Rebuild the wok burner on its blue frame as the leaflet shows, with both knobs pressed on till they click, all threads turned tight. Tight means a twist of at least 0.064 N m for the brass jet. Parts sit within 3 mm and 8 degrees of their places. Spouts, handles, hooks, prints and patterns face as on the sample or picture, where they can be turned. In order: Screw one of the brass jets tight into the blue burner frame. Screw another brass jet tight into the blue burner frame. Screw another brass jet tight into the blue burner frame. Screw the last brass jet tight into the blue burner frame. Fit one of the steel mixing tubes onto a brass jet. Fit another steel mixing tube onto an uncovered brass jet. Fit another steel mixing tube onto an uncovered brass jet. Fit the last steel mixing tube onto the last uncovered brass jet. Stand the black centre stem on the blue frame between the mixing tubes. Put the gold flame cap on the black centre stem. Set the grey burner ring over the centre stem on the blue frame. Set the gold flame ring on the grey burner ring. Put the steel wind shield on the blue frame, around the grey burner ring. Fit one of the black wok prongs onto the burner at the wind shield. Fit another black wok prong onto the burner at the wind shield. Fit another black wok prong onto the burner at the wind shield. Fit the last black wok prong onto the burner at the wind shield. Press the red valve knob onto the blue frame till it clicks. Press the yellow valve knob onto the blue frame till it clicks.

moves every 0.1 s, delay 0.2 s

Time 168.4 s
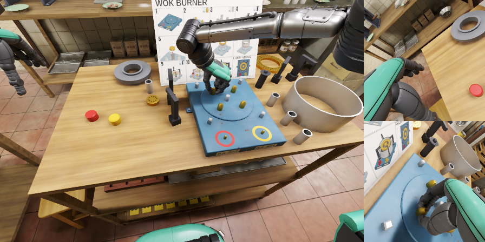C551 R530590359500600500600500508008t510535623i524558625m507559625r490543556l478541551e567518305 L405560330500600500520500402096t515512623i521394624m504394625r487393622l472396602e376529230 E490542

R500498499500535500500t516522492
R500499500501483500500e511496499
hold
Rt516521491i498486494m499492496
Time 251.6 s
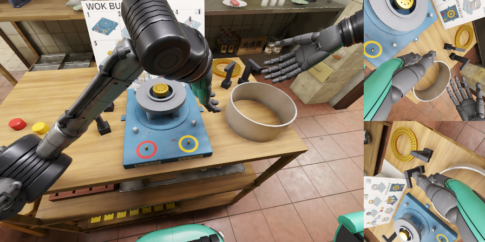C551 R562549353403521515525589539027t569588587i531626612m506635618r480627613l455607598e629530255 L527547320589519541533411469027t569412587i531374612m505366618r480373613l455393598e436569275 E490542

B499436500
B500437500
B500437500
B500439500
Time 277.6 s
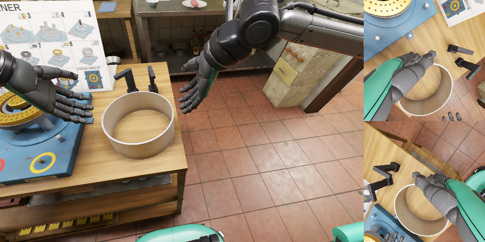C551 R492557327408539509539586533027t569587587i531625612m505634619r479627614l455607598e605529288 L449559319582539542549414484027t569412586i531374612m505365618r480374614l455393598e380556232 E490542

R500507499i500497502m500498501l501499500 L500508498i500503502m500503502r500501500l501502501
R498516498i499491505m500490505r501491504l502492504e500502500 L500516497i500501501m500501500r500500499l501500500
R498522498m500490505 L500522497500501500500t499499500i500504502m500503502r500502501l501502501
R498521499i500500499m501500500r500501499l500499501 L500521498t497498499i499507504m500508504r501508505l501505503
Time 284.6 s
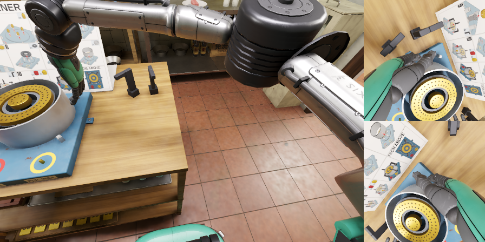C551 R413561334408540497536586537026t568588587i531626612m505634619r480618618l455607598e529522302 L367562316576539552550414491026t568412586i531374612m505367619r479378616l455393598e375546213 E490542

R500499499
hold
hold
hold
hold
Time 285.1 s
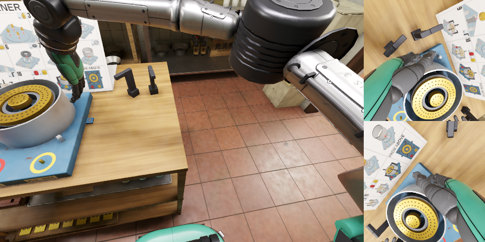C551 R415558333408539496535586537026t568588587i531626612m506634618r480626614l455607598e530521302 L366559315576539552550414491027t568412586i531374612m505366618r480374614l455393598e375545213 E490542

Lt505510507i499503502m500501501r500502501
Lt503539524i496509506m500508504r503525508l502507504
Lt480570536i494514509m501518506r507565499l511537507
Lt448583528i494516509m501519505r509577468l521563484
Lt452560513m501518503r507554449l519554462
Lt465533499m500511501l518523458
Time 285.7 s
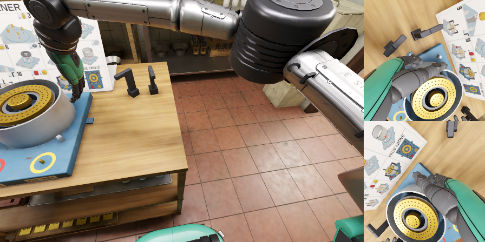C551 R415558333408539496535586537026t568588587i531626612m506634618r480626614l455607598e530521302 L366559315576539552550414491056t569450611i527383618m506375623r483407622l459407604e375545213 E490542

Lt486513497l506503477
Lt493505498r500501493l501500493
Lr500499495l500500498
L500498500r500499496
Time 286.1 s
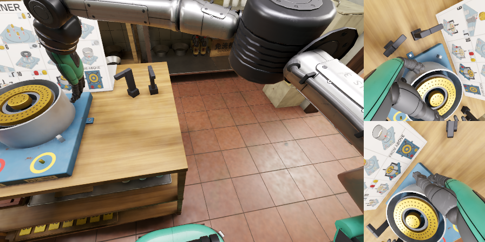C551 R415558333408539496535586537026t568588587i531626612m506634618r480626614l455607598e530521302 L366559315576539552550414491096t518510624i524394624m506393625r490461571l479461562e375545213 E490542

L500491499
L501484499
L501481499
L501483499
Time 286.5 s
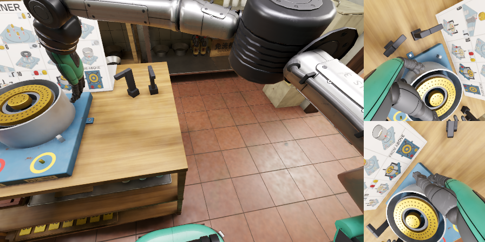C551 R415558333408539496535586537026t568588587i531626612m506634618r480626614l455607598e530521302 L366559315576539552550414491096t515512623i524394624m506394625r490460566l478461560e375545213 E490542

L500490499
hold
hold
L500499500
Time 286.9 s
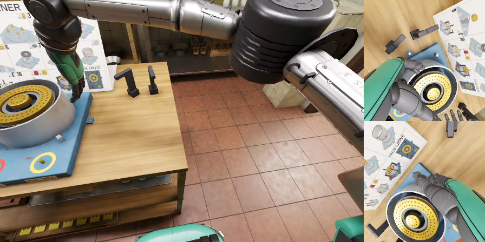C551 R414558333408539496535586537026t568588587i531626612m506634618r480626614l455607598e530521302 L366552315576539552550414491096t515512623i524394624m506394625r490460566l478461560e375543214 E490542

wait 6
L500500500
L500501500
hold
hold
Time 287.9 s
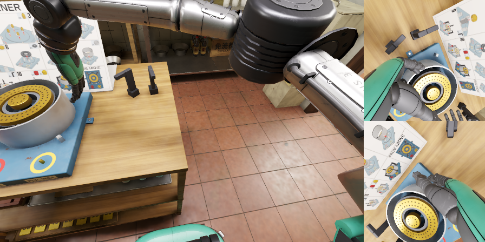C551 R415558333408539496535586537026t568588587i531626612m506634618r480626614l455607598e530521302 L366552315576539552550414491096t515512623i524394624m506394625r490460566l478461560e375543214 E490542

hold
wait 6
R509494502502497498500 L511500506499503504500t500493502i500508502m500504500
R521490505504493495500 L523502514499506509500t500487502i500514502m500510500
R537491509507489492500e528489506 L537503522498509514500t500486501i500515501m500512500
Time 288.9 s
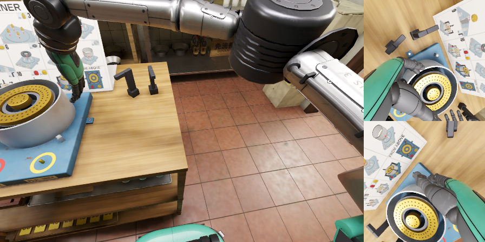C551 R415558333408540496536586537026t568588587i531626612m506634618r480626614l455607598e530521302 L366552315576539552550414491096t515512623i524394624m506394625r490460566l478461560e375543214 E490542

R549496511509487490500e537489507 L546504527498511517500i500510500m500512500
R556499512510486489500e543490506 L551504530498513519500i500509499m500512500
R558500511509486489500e543492504 L551505530498513520500i500510500m500512500
R557500511509486489500e543493501 L551504530498513520500t500513498i500511500m500512500
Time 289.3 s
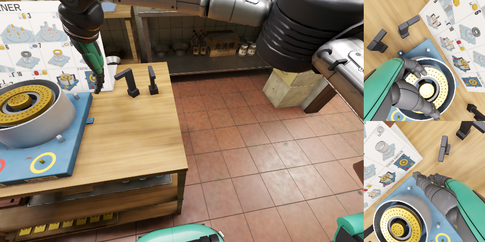C551 R431556337415551488539577551026t568588587i531626612m506634618r480626613l455607598e541517305 L381555324573555540565425486071t515496627i524412626m506408625r490460566l478461560e376546223 E490542

R556500510509486489500e540494499 L551504530498512520500i500505500m500505500
R556500510510485488500e541495496 L552505530497512520500i500503500m500505500
R557500511510485488500e540495494 L552506530497513520500t500485501i500504499m500504499r500500499l500500499
R557500511509486488500 L552506529498513519500t500498500i500501500m500502500r500499500
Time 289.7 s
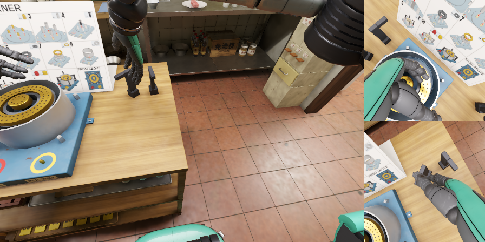C551 R454556341427565480538563568026t568588587i531626612m506634618r480626613l455607598e558515306 L401558336560576525580445476071t515507624i524422626m506420625r490460566l478461560e381549241 E490542

R556500511509486489500 L551507529498513519500t500496499m500501500r500500501
R555499510509486489500 L551506529498512519500t500496498r500500501l501500500
R556500510510486489500e535497487 L552507529498512520500t500490499
R556501510510486489500 L553507528498512520500t500488500
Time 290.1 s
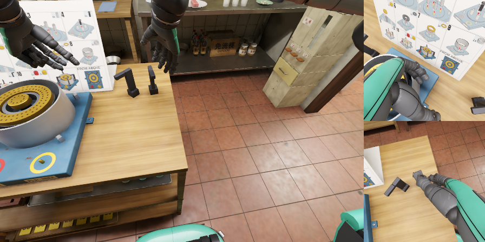C551 R478557346443579477531547582026t568588587i531626612m506634618r480626613l455607598e574513303 L420561348541591512586466462062t515500625i524424625m506423625r490460566l478461559e392548259 E490542

R556500509510485489500 L552507528498513520500t500491501i500501500m500501500
R556501509509485488500 L551507528498513519500t501479498i499510498m500510497r500500498l500500499
R555500510509486488500e531503481 L548508526498512517500t500498500i500500499m501500500r500500499l500500501
R555501510509486488500e531503479 L535513519499508512500t500498499i500499500m500499500l500500501
